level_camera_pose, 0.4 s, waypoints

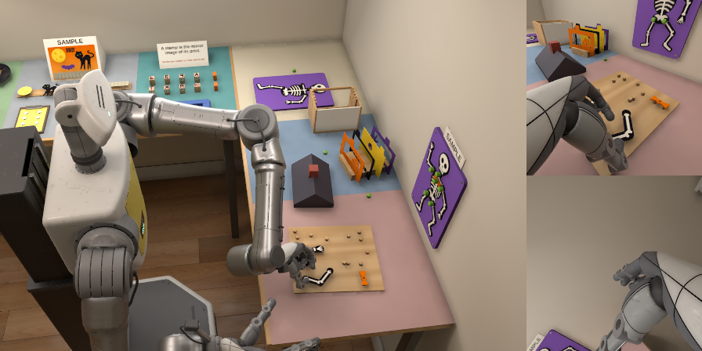R 56 939 438, 73 -3 68, 68 0 -73, 104, tips 9 -10 133, 25 112 135, 7 113 135, -11 113 131. L 127 1185 691, 56 80 -22, -39 2 -92, 17, tips 16 -27 123, 17 -75 124, 7 -47 80, -11 -44 71. Base. Camera 1233, 0 75 66, 100 0 0
R514735360573497568568500427104t500500500i500500500m500500500r500500500 L532796423556580478461502408017t500500500i500500500m500500500r500500500 B500500500

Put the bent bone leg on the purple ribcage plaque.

L532797423556580477460502408018
